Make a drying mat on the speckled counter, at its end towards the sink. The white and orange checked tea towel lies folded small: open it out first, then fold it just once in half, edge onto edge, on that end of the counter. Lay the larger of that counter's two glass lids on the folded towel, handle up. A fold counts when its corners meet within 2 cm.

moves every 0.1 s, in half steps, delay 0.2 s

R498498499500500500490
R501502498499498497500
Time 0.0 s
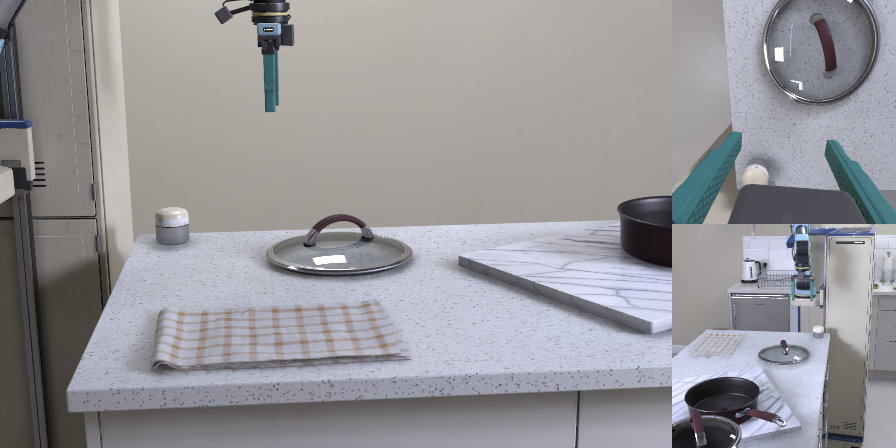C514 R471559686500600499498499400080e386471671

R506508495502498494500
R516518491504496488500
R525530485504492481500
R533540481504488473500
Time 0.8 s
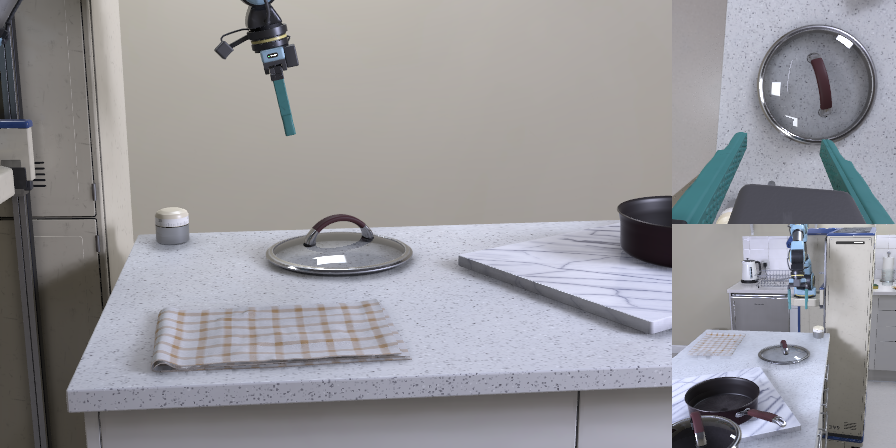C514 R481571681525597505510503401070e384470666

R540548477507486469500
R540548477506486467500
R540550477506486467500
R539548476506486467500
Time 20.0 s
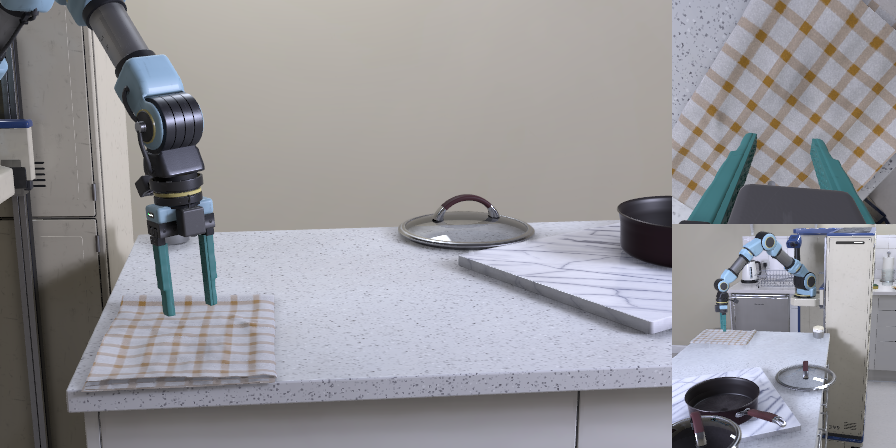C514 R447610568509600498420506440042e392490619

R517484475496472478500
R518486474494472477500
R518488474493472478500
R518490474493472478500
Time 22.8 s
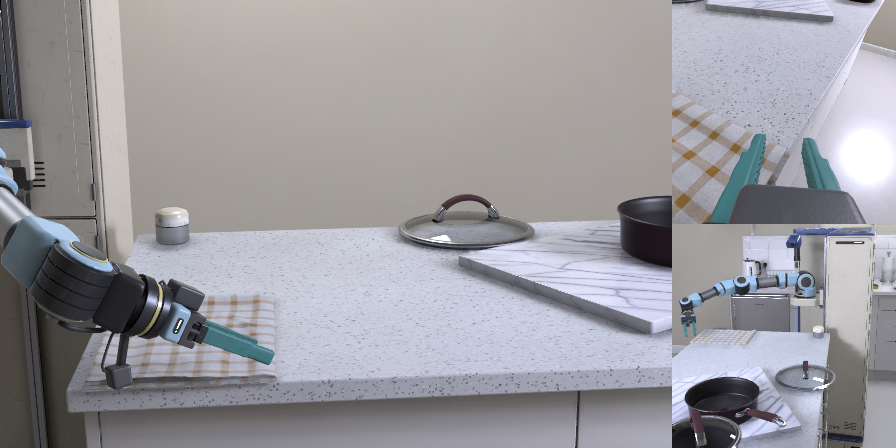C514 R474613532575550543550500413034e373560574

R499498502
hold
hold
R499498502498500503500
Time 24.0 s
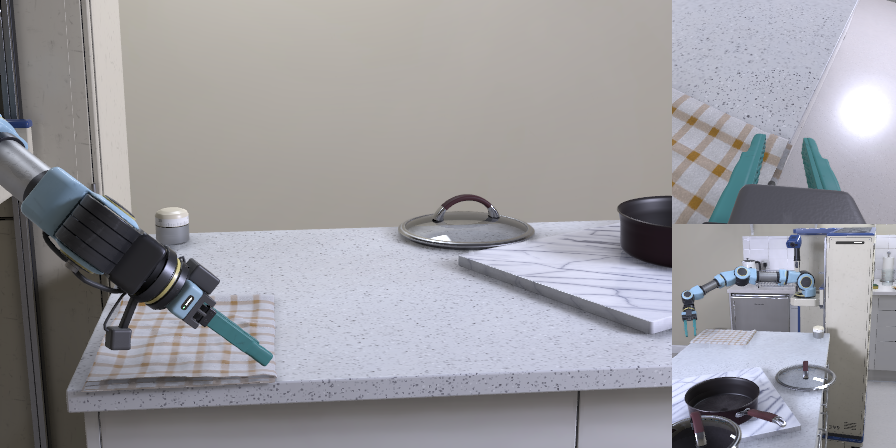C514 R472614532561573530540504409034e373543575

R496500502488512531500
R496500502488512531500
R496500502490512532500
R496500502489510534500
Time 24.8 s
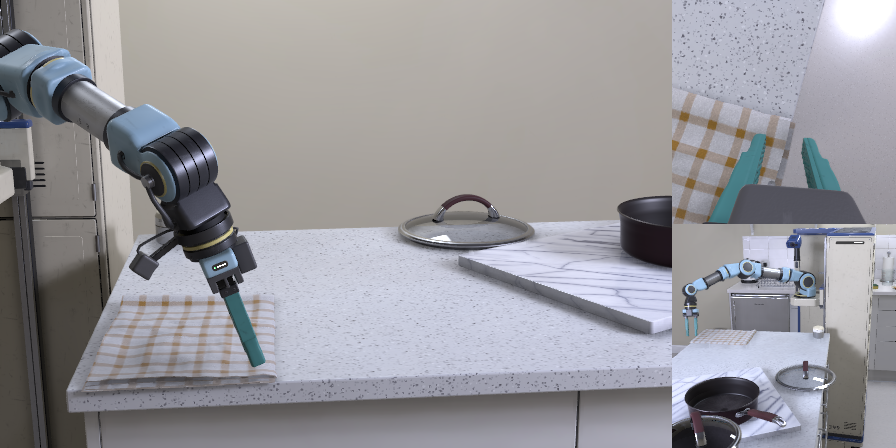C514 R471614532522597506521501402034e391533588

R497500501496504512500
hold
R499498502499500502500
R499496502
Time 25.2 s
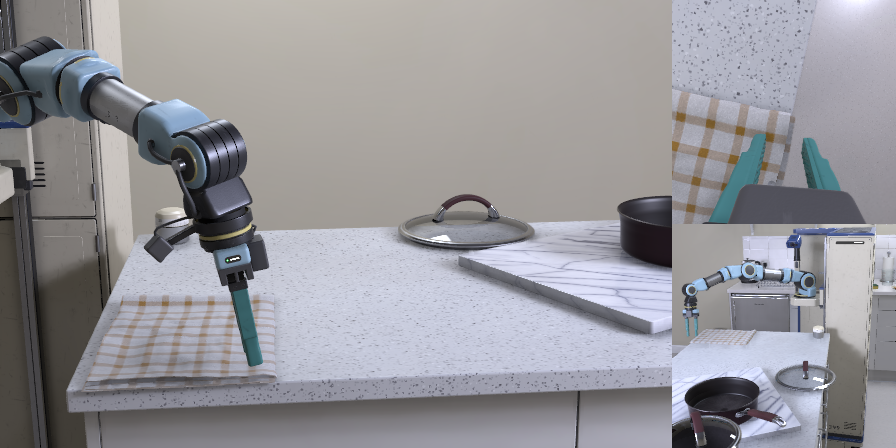C514 R470615532515599503519500402034e396536591

hold
R499498502500500500496
R505506506503500499500
R509514511506500502500
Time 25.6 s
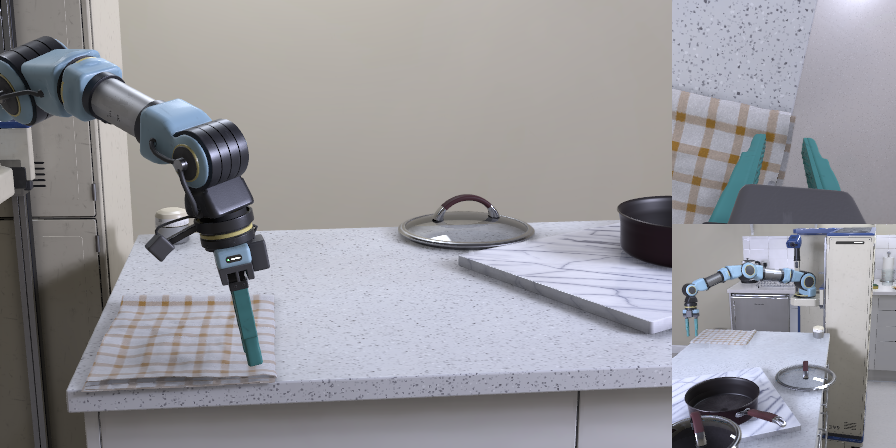C514 R470615532515599503519500402030e396535591

R511522512506500502500
R509524508504500501500
R504520505503500499500
R501516503
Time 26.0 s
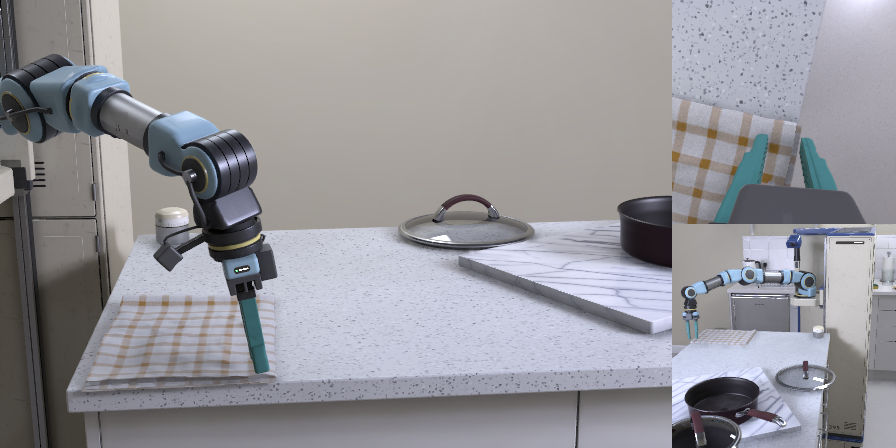C514 R473619534514599507518504402030e399543591

R499508502
hold
hold
hold
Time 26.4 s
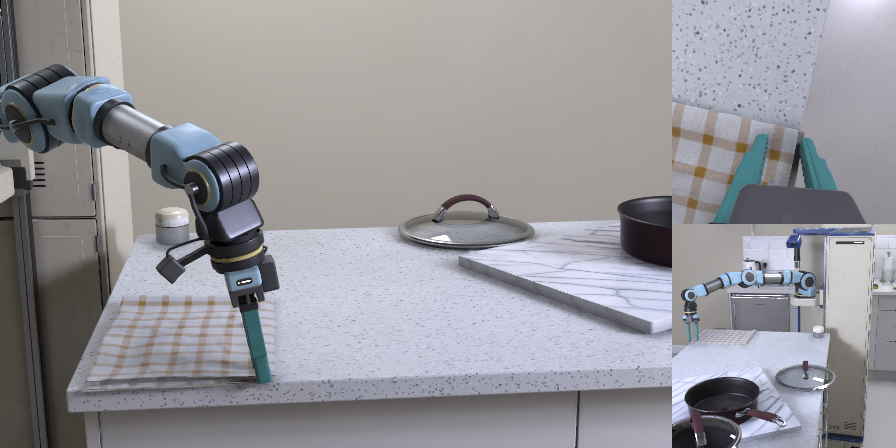C514 R473621534515599507518505402030e399545591

R498500503500500500492
R498500506500500500490
R497500508500500500490
R497500508500500500490
R496502509
R498500510500500500494
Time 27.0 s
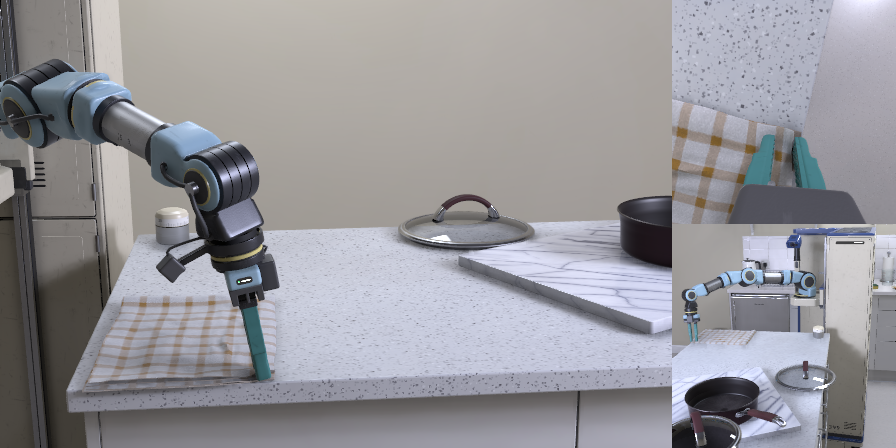C514 R473621535514599507519505402013e398541591

R498500510500500500494
R498502510
R497502508
hold
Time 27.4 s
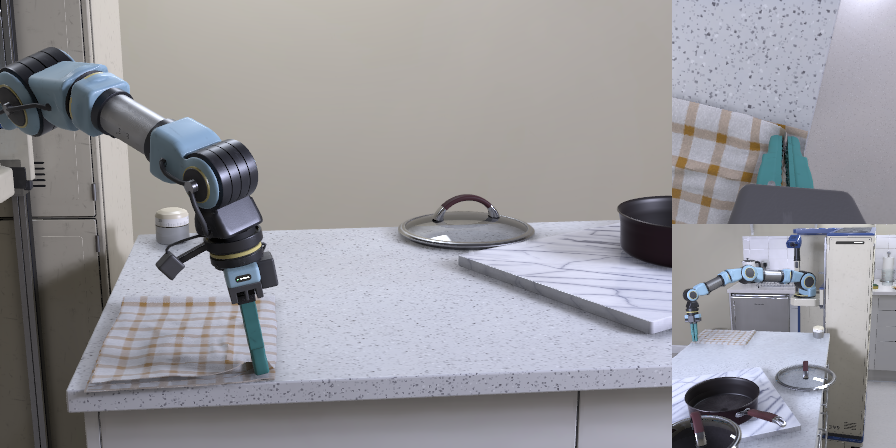C514 R472621537515599507518504402003e397538591

hold
R498494503
R498486503500500500527
R499472502
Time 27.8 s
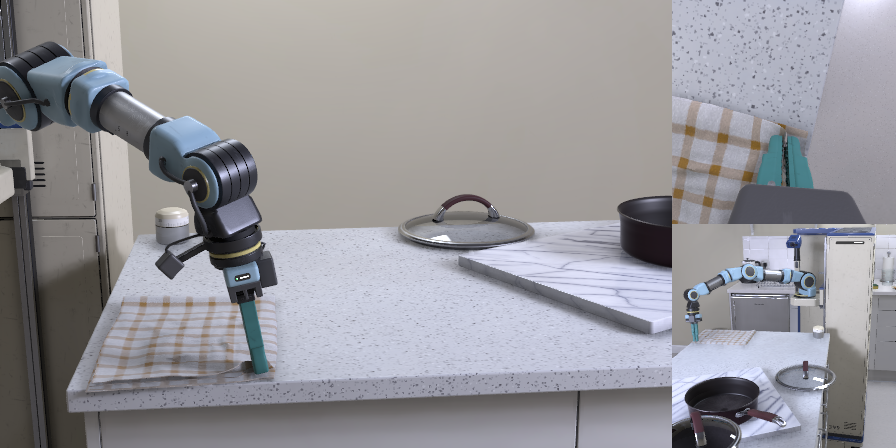C514 R472621538515599507518504402003e397536591

R500460500
R500462500
R499476502
R499488502
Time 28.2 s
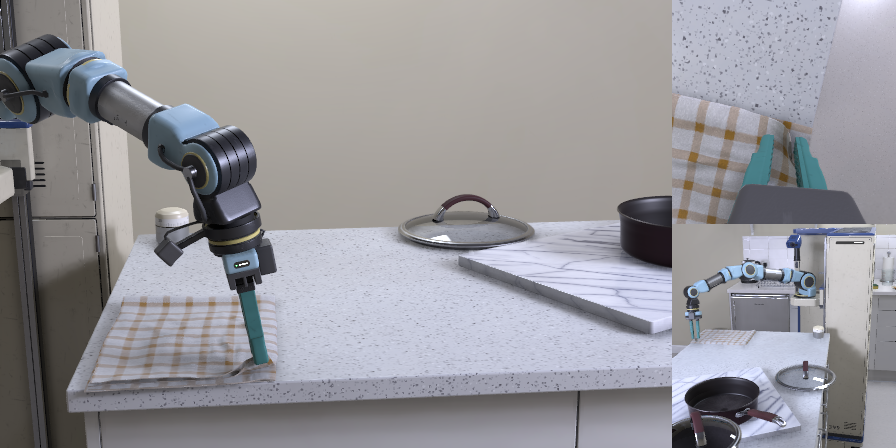C514 R472615538515599507518504402028e397533592

hold
hold
hold
R501510496497500501497
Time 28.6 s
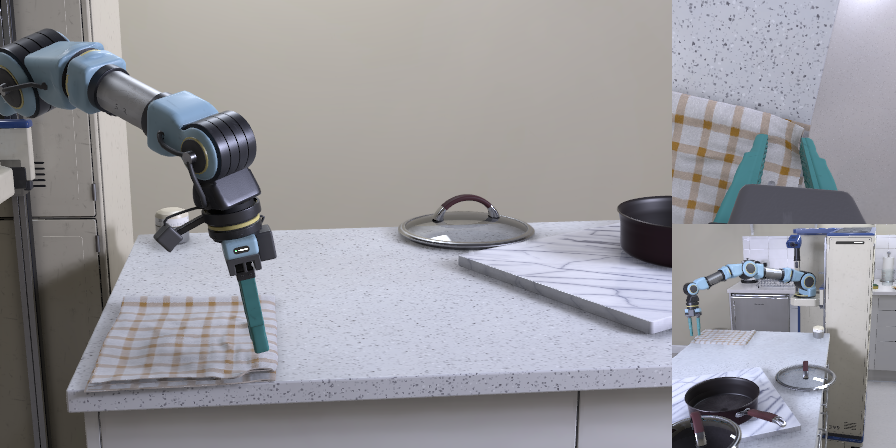C514 R472613538515599507518504402030e397533592

R502522490493500500500
R504530488490500500500
R502532490492500502500
R501528496
R498520499
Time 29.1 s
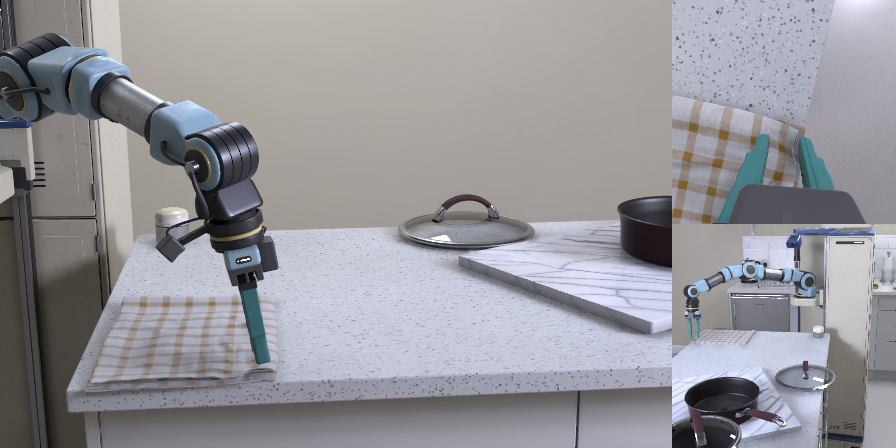C514 R473618536514599502519500402027e398536592

R500510500
hold
R499504502
hold
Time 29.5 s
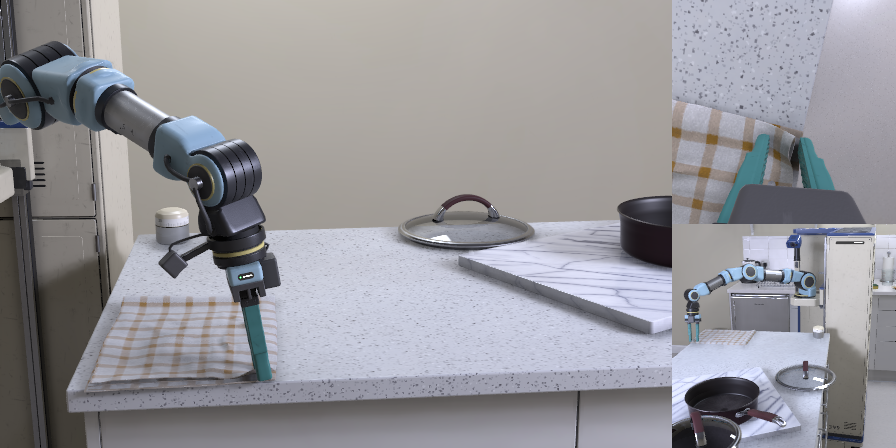C514 R473621535514599501519499402028e399537592

hold
R499502504498500499493
R498500506498500499490
R497500508500500500490
R497500508500500500491
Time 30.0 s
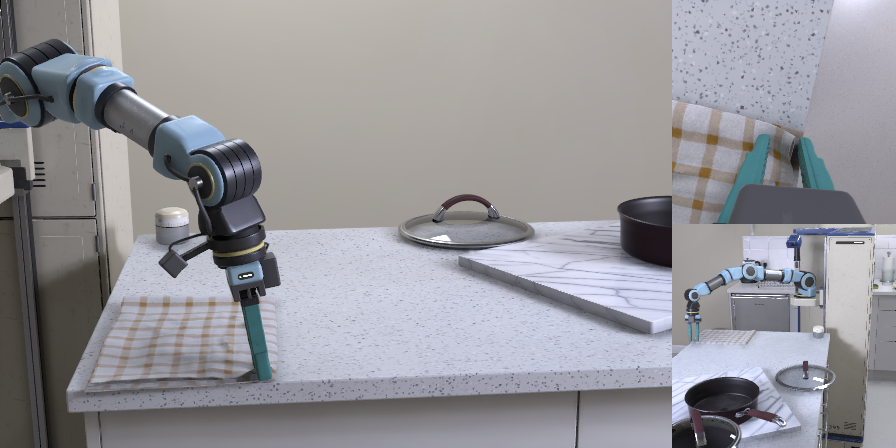C514 R473621536514599501519498402019e398535592

R499500509
R497500508500500500495
R498500510500500500495
R498500510
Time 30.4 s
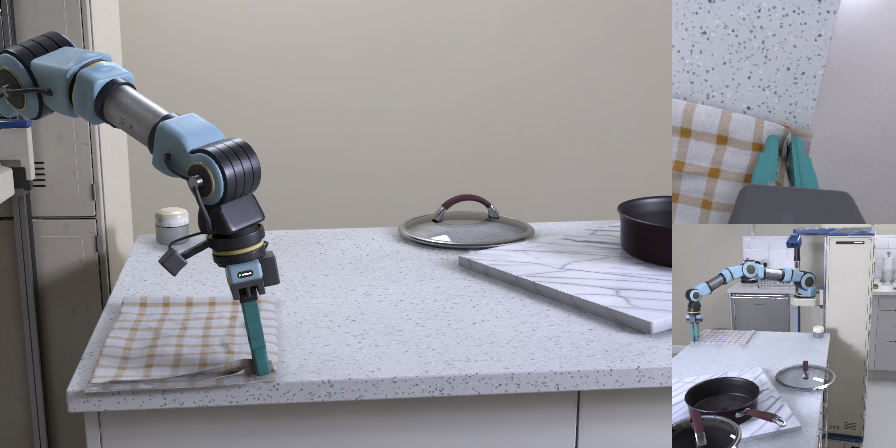C514 R473621537514599501519498402003e398533593

R497500508
hold
hold
hold
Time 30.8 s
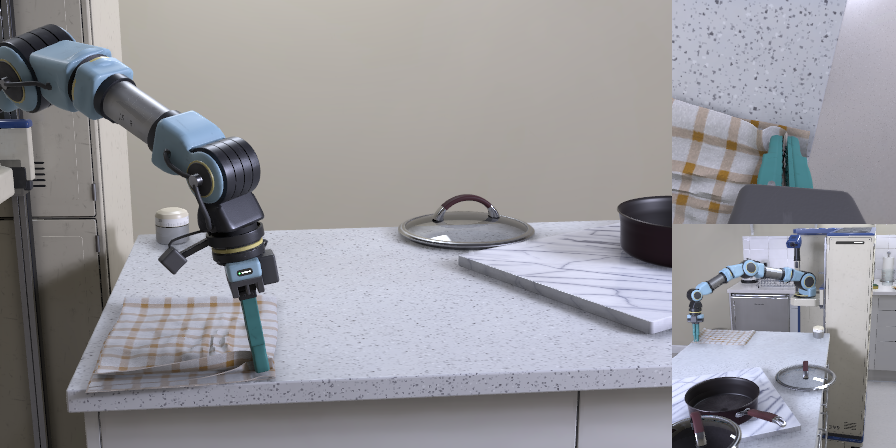C514 R472621538514599501518498402003e397531593

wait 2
R494490508503500502500
R491476516504502505500
R486452524506504509500
R479432537509504511500
R477418547508504510500
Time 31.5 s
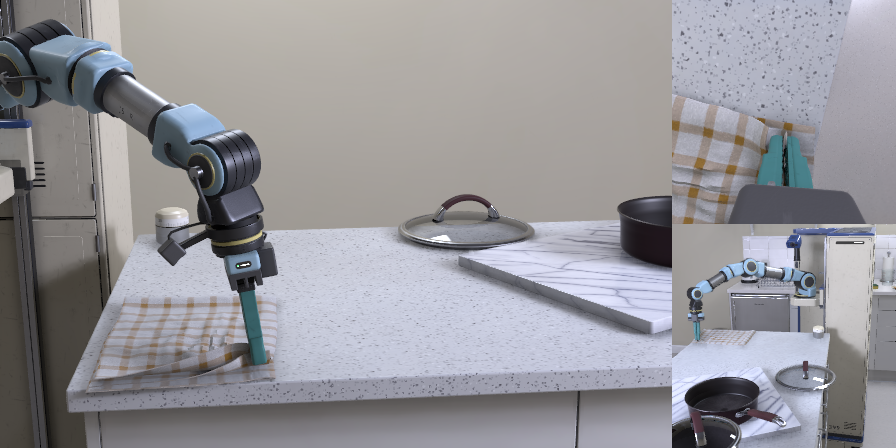C514 R471616541510599503517502401003e397527594

R476420552503504507500
R483448535
R492480511
hold
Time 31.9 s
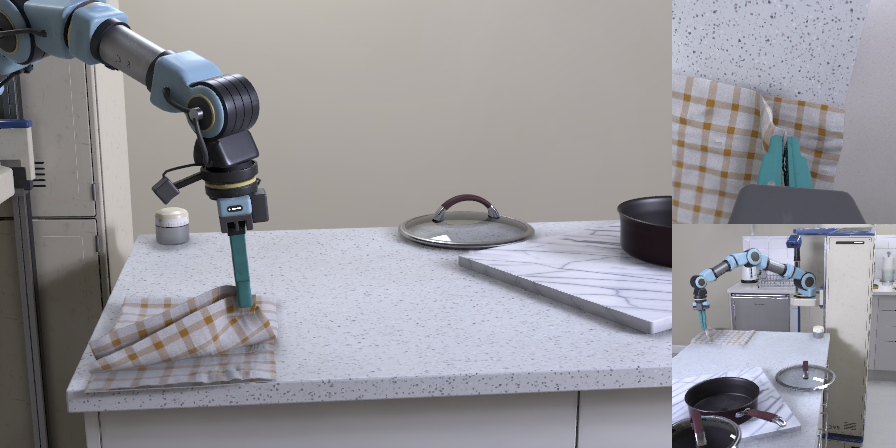C514 R466601550506600506514505401003e394513599

hold
hold
hold
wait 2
R499498502
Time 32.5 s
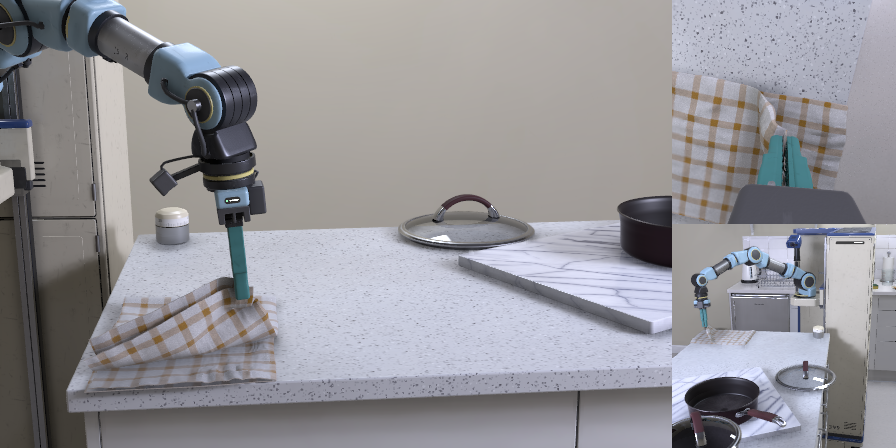C514 R466601550506600506514505401003e394513599

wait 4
R489464529502504501500
R479432558501506503500
R474418572499506502500
R475426578499506502500
R476430581499506502500
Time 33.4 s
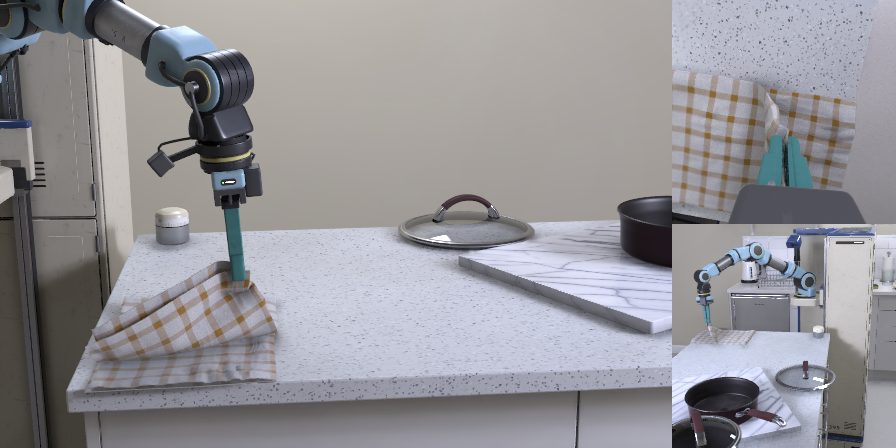C514 R463592558505600506511505401003e389499606

R478436584501506503500
R480444588501506503500
R484450593501506503500
R483456598499506504500
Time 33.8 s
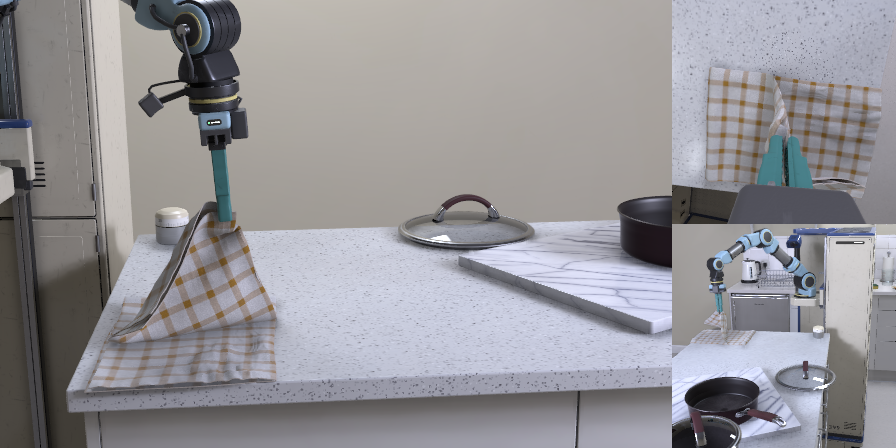C514 R459578576504600505506504400003e382483618

R485464599499506504500
R488472601501506503500
R490480602499506502500
R492488606499506502500
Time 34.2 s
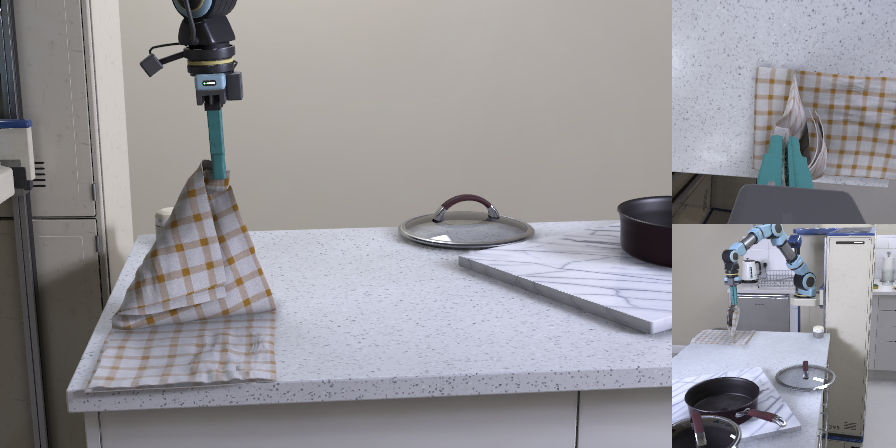C514 R455569597502600504502504400003e377473632

R495498606501506503500
R497508605501506503500
R500516605499506502500
R503522604499506502500
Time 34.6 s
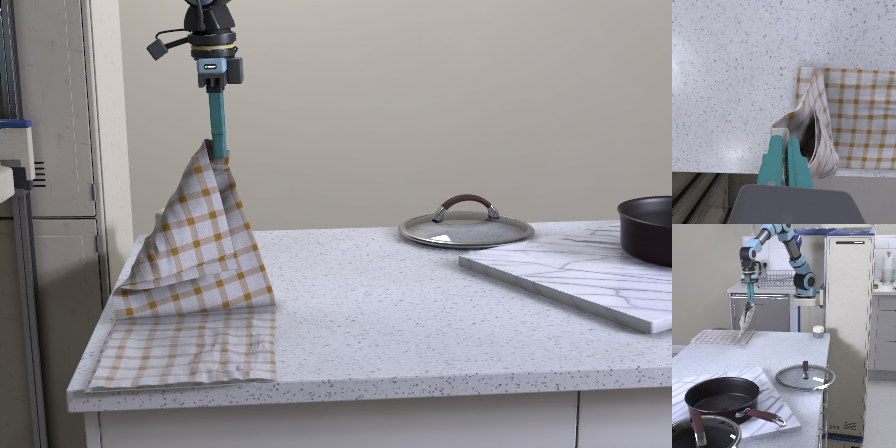C514 R454568620501600503497503400003e374468643

R505530601499506502500
R509540596499506502500
R511548593499506502500
R512554588500506500500
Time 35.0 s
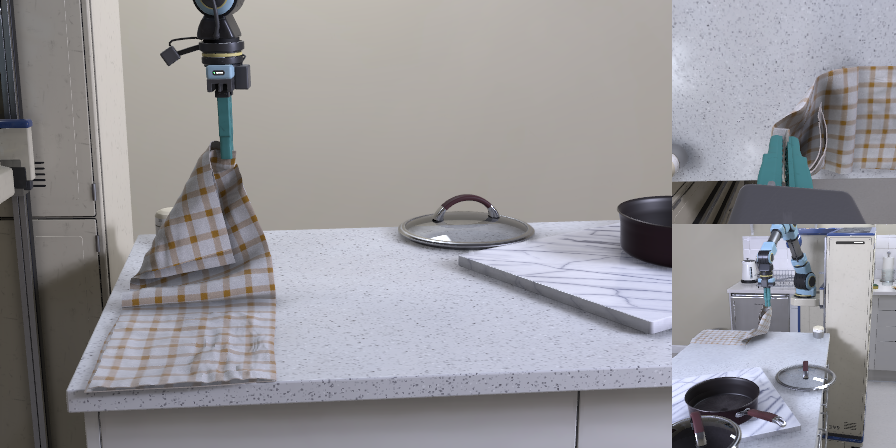C514 R455574643500600501493501400003e377468650

R511558586500506500500
R515564581500506500500
R518570576500506500500
R517574570500506500500
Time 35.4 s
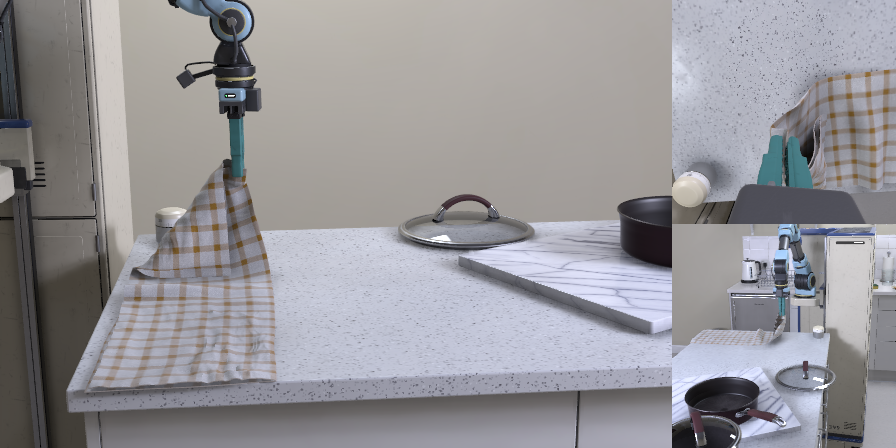C514 R458586662500600500488500401003e386472655

R519574564500506500500
R518568554501506498500
R516560543501504498500
R515556535500504500500
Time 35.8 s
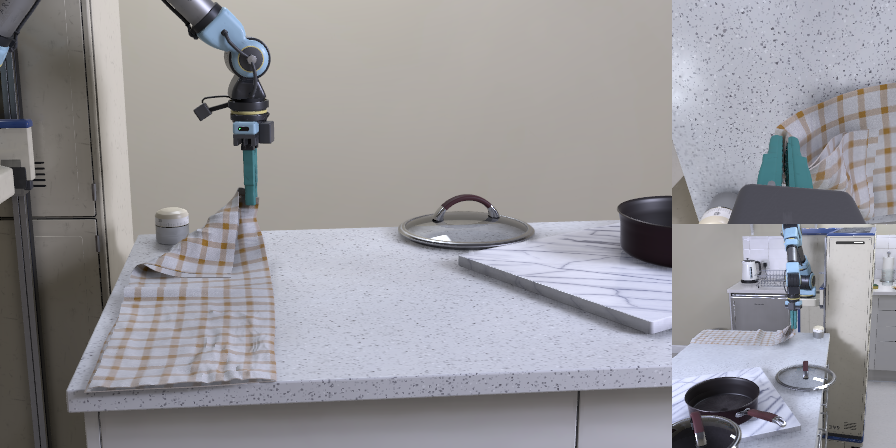C514 R462603677499600500484500401003e398480662

R513552531
R510540524499502497500
R507526515
R503512507500502500500
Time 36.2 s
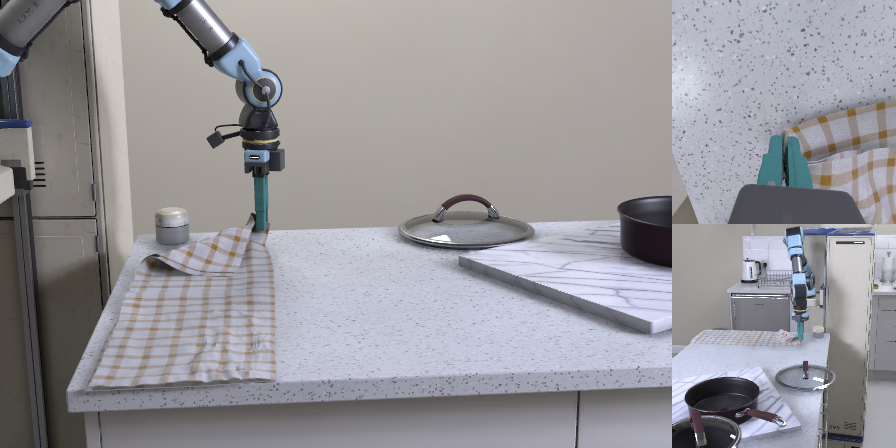C514 R466616685500600500481500402003e406487666

hold
hold
R500498500501500498500
hold
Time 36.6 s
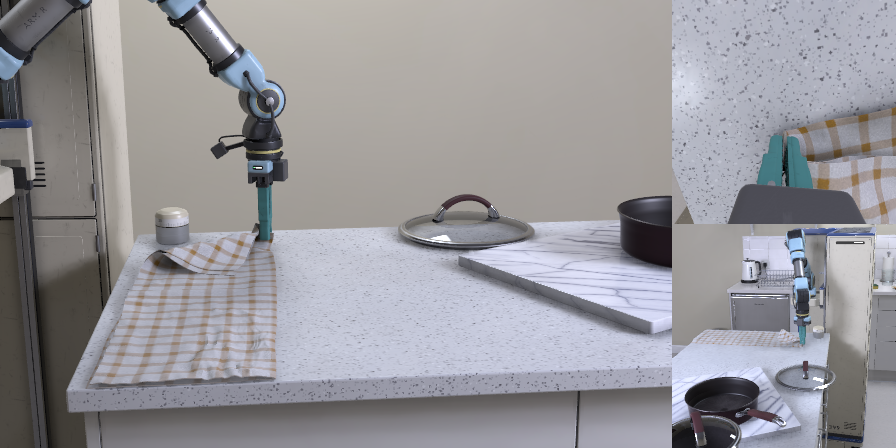C514 R466618686500600500480500402003e407489667

R498498499500500500515
hold
hold
hold
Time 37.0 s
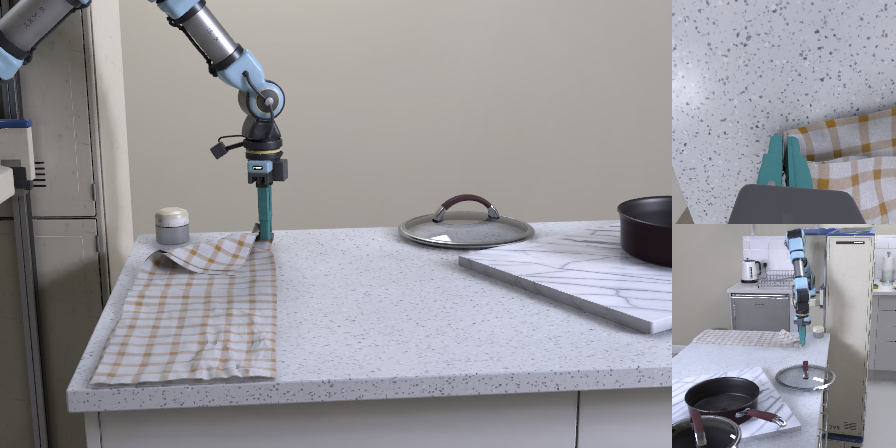C514 R466618686500600500480500402011e407488667

hold
hold
R499496504
R501492516
R504480522
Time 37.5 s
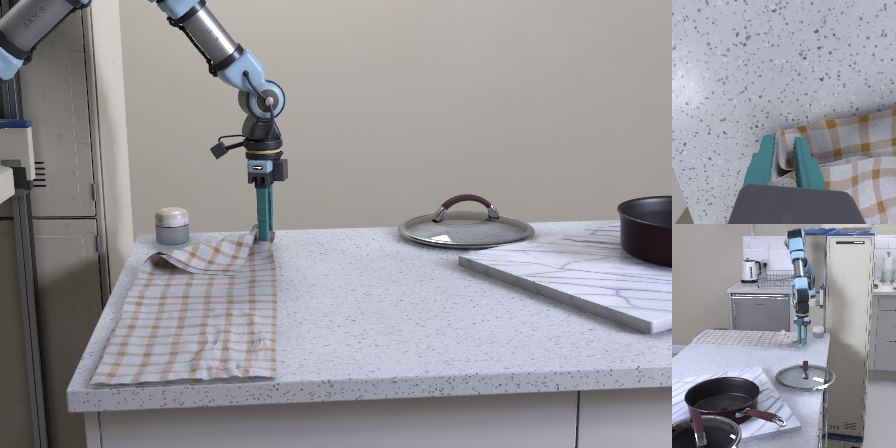C514 R466617686500600500480500402018e407488667

R505466525
R504460519e486486500
R499466509
R499478502
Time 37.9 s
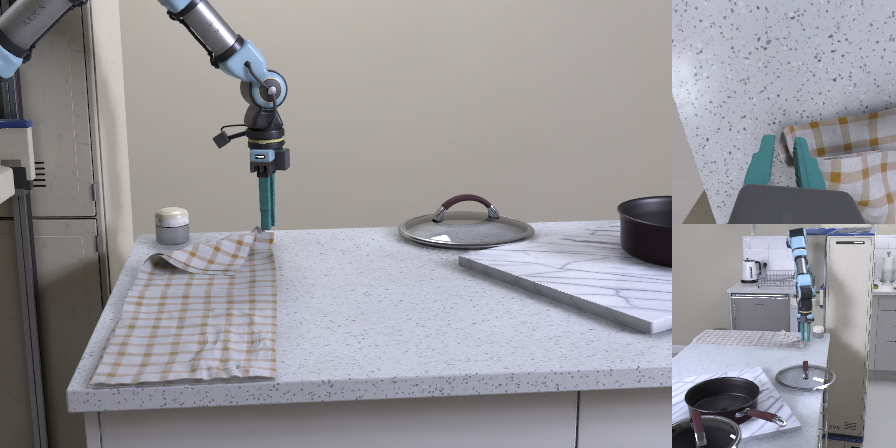C514 R467611691500600500480500402018e405486669

hold
R498498499
hold
hold
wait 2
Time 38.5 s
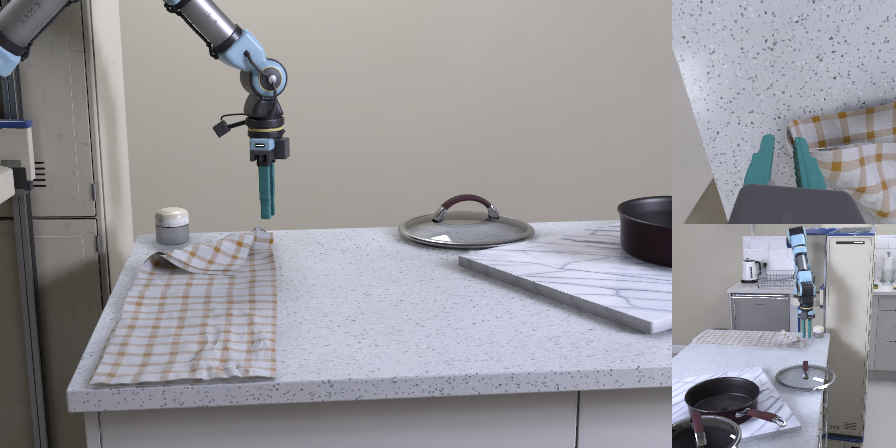C514 R467609691500600500480500402018e404485668

R499500497
hold
R499498497
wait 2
R495496489500496500516
R491492474500490500500
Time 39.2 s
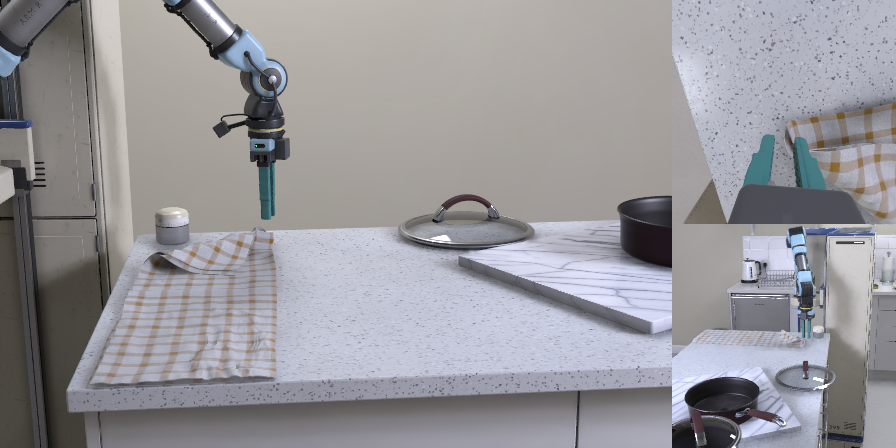C514 R467609691500600500480500402018e404485668

R483486451500482500500
R476482430500474500500
R472484415500470500500
R469492405500466500500
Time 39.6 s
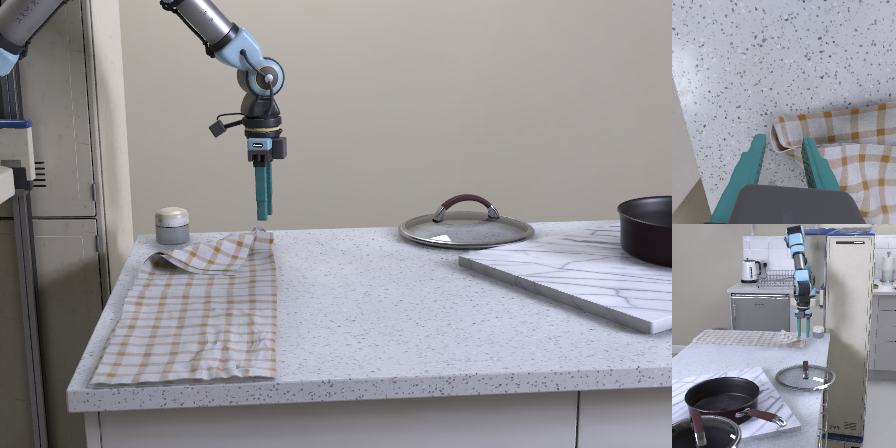C514 R465607683500600500490500400034e400482662

R468500402500464500500
R470508403500466500500
R472520415500468500500
R474526426500472500500
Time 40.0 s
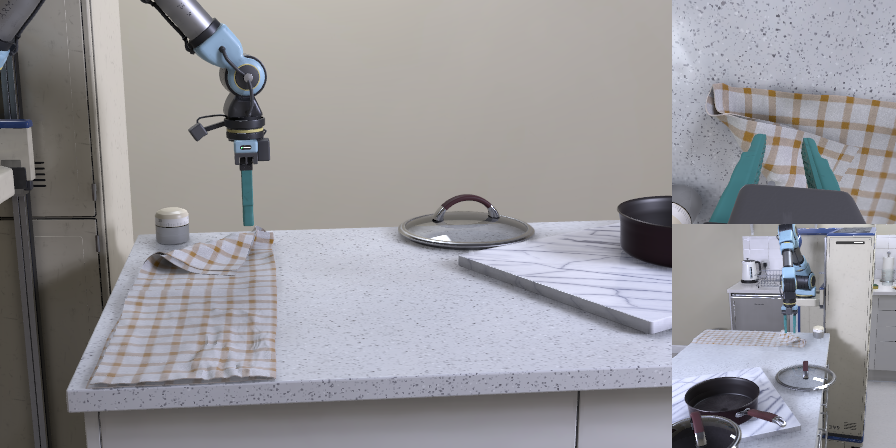C514 R458607660500600500519500402034e395479649

R483522447500480500500
R490514469498488499500
R495508487498494499500
hold
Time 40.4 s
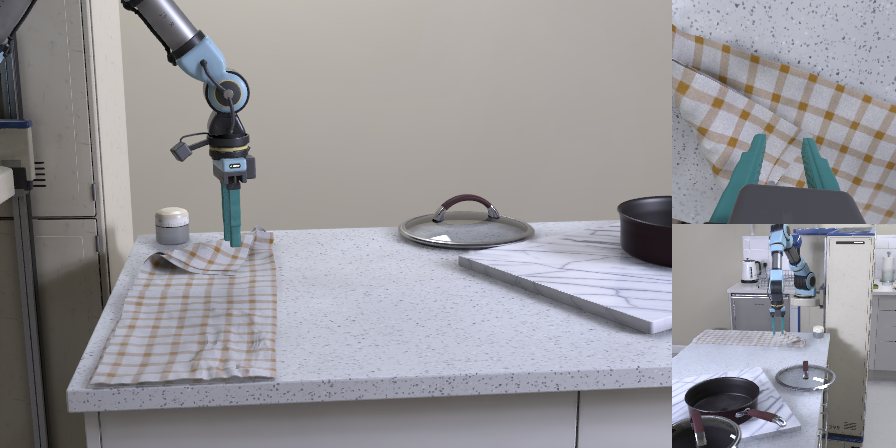C514 R454611649500600501534501406034e394481641

hold
hold
hold
hold
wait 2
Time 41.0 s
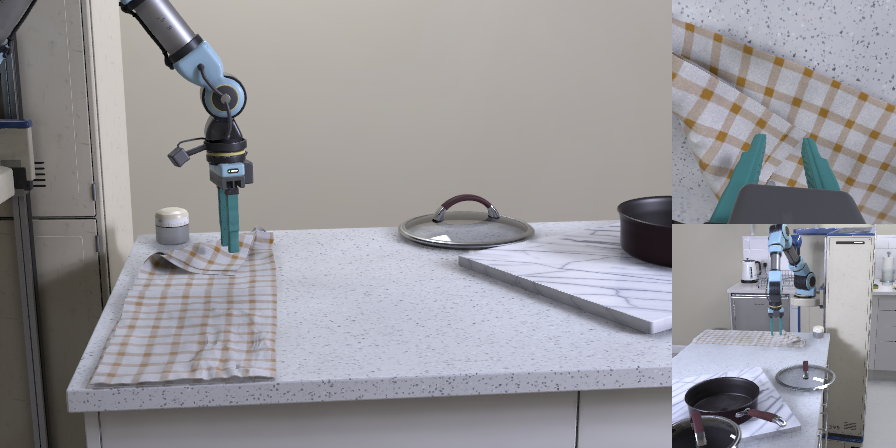C514 R453612648500600500535500406034e394481641

R501504503500496500494
R501514503500492500500
R502524501500488500500
R502532501500486500500
R502530501498490499500
R500524500498494499500
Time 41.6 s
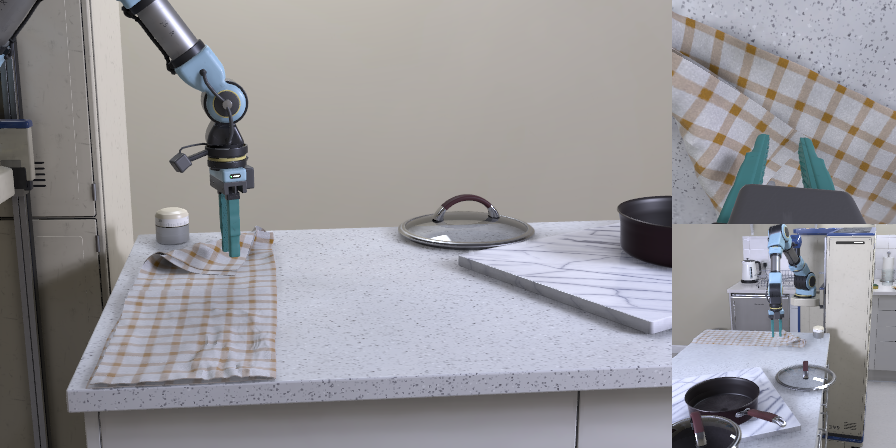C514 R454616648500600500541500409028e397484640

R498518499500498500500
R498516499
hold
hold
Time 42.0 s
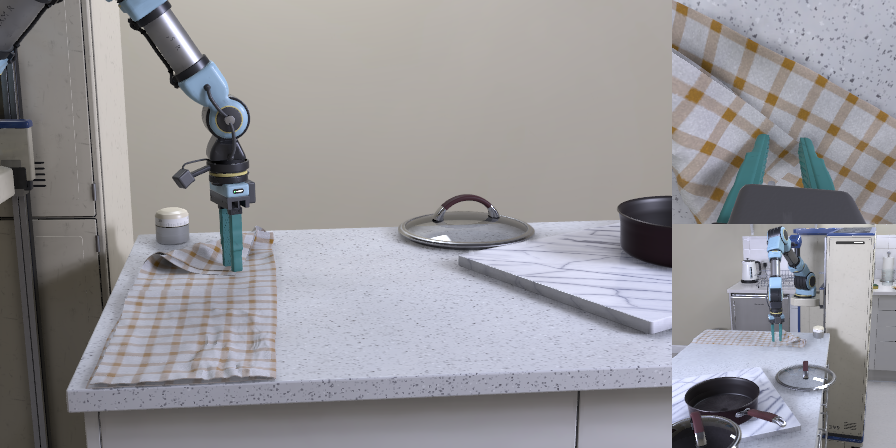C514 R454621648500600500545500411028e400486640

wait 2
R498502503500500500493
R497498505500500500490
R495498507498500499490
R495500507498500499491
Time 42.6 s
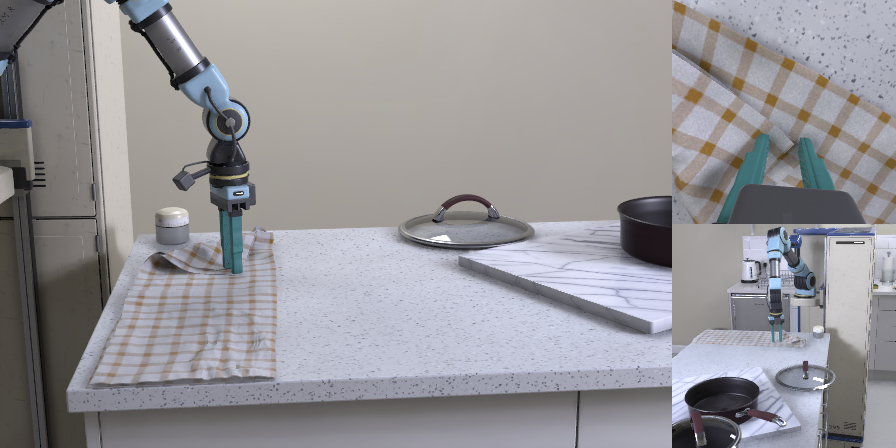C514 R454621649500600500545500411023e399486640

R495500507
R495500507500500500495
R494500508
R495500507
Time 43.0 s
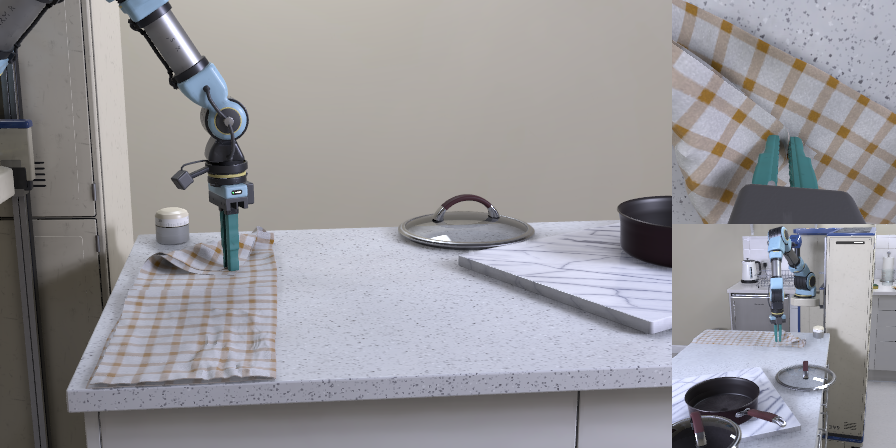C514 R453621650500600500545499411005e399485641

R497500505
hold
hold
hold
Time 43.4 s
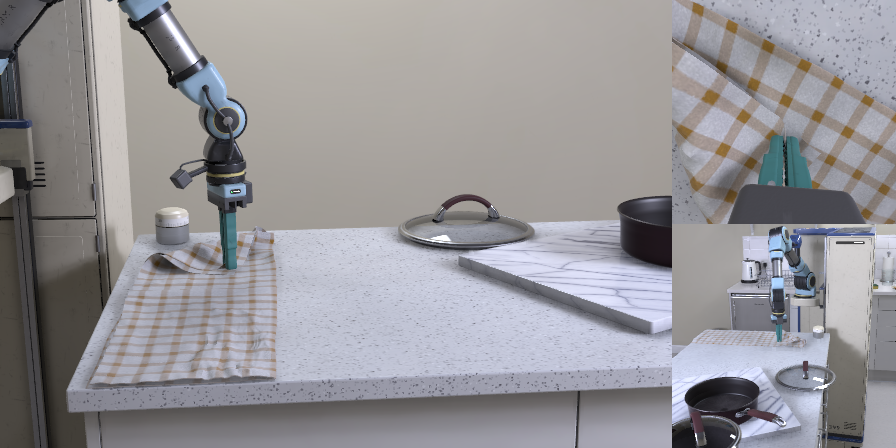C514 R453621652500600500545499411002e399485642

R495488504500498500500
R490472508500494500500
R484446516500488500500
R476424525500482500500
R463414535500478500500
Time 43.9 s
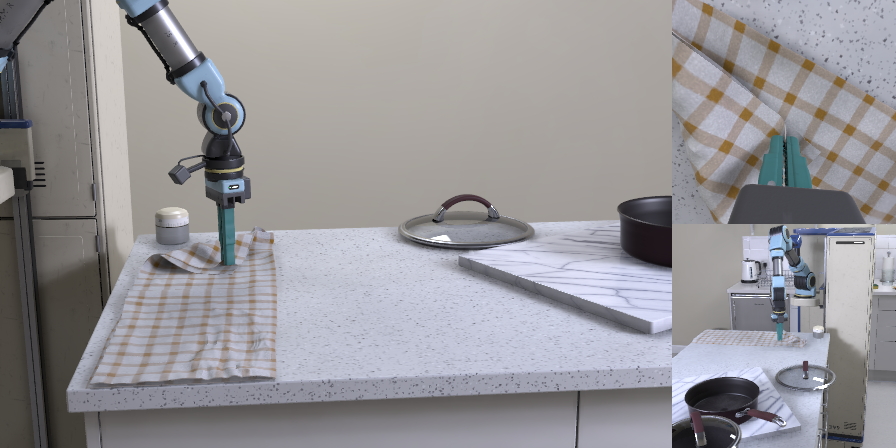C514 R451617653500600500548499412002e395481643

R457420541500478500500
R471452528501486503500
R489484509
hold
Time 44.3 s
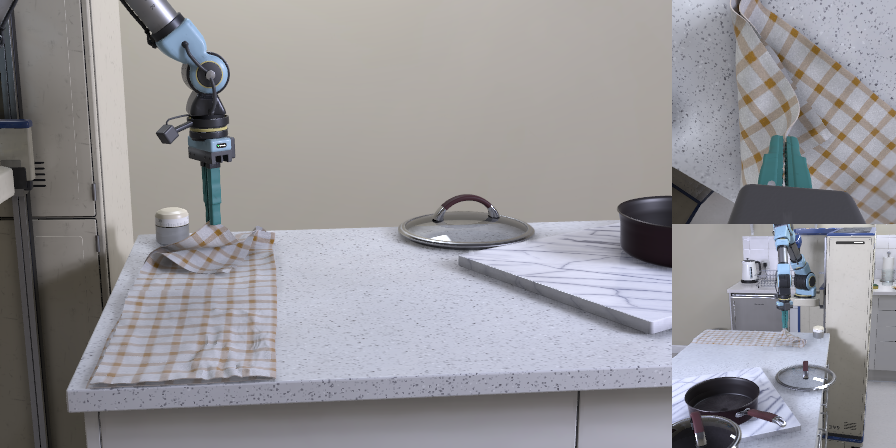C514 R444600660501600499561499421002e382471647

hold
hold
hold
hold
hold
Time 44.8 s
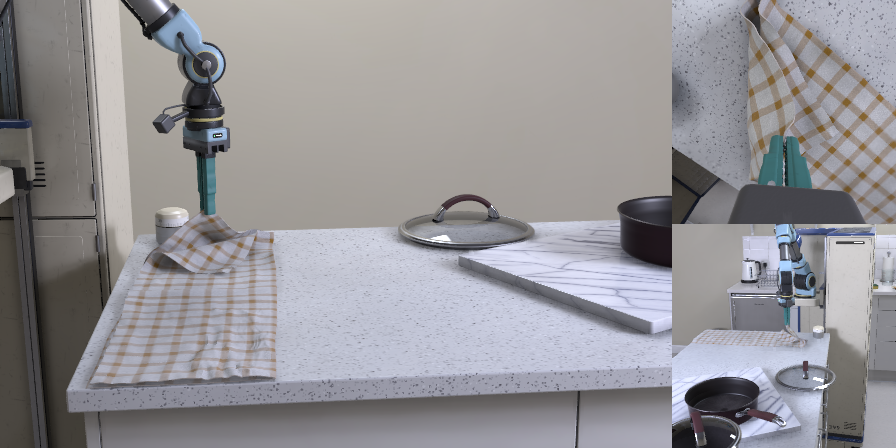C514 R443600661500600500561500421002e382472646

hold
R471480528500488500500
R440464558501478498500
R427482571499476497500
R428518572500476500500
R436550565501474503500
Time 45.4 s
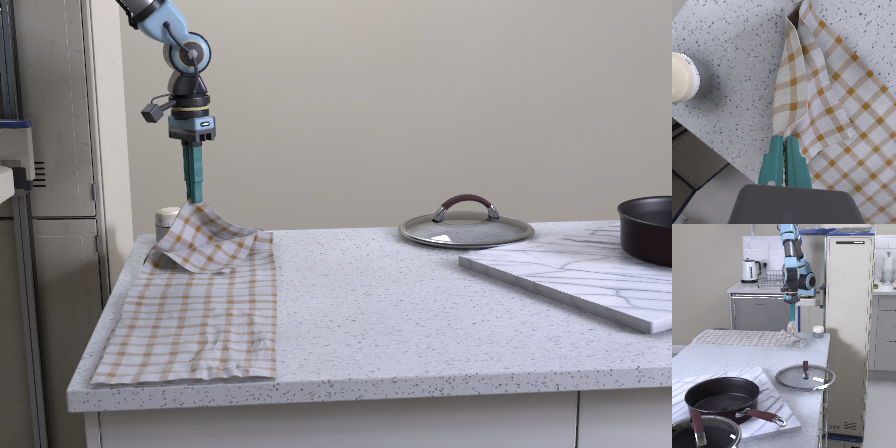C514 R433596670501600500571499429002e374466652

R446570553500476500500
R460576540500478500500
R469568530502482501500
R480552518502486501500
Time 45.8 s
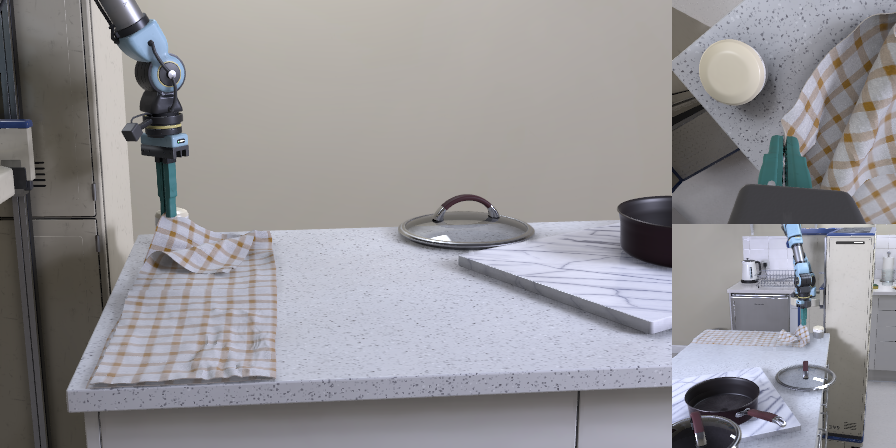C514 R422609683500600500582499443002e381469657

R489534509500492500500
R495516504500496500500
hold
hold
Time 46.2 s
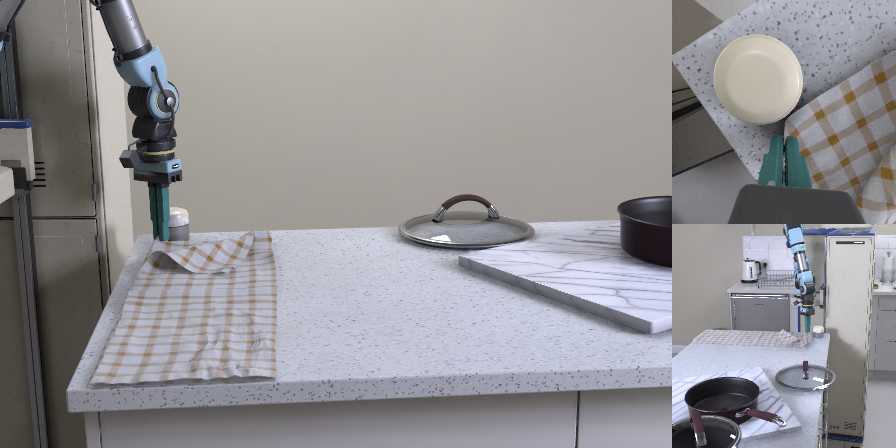C514 R419618685500600500586500449002e388473661

R501498498498500499516
hold
hold
hold
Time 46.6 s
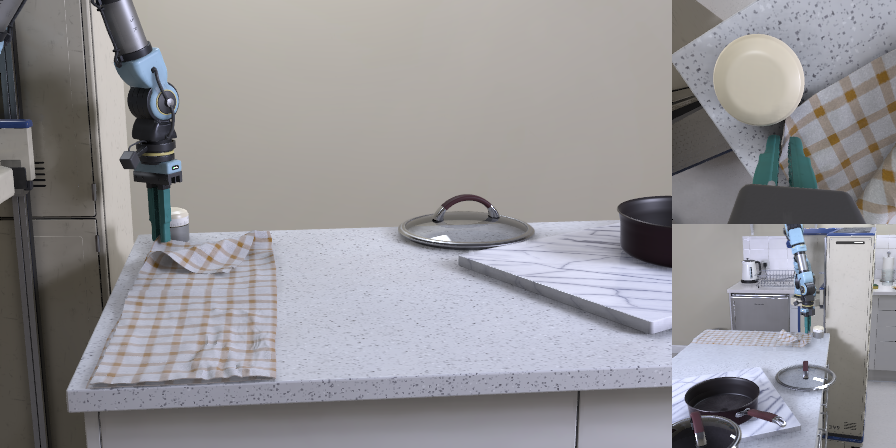C514 R419618685500600500586500449017e388473661

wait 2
R497498501
R491494503
R484488509
R482474512
R483460510
